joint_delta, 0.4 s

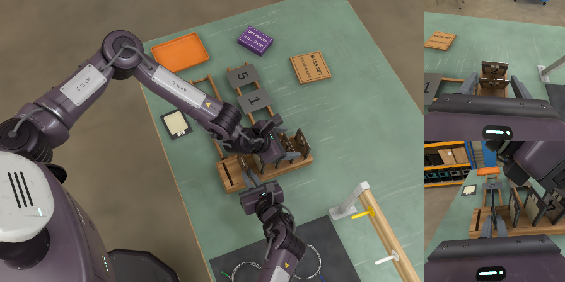R joints 53 21 -74 66 -36 22 -144, 552 105 66, 6 90 -42, 100 -7 0, 9. L joints 86 34 -111 87 -27 -38 -55, 691 129 115, 77 -5 -63, -6 -100 0, 75. Torso joints 802. Camera 265 -274 1270, 18 39 -90, 91 -42 0

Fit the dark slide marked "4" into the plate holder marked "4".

R500510502510498501502510 L506502508505482502506507
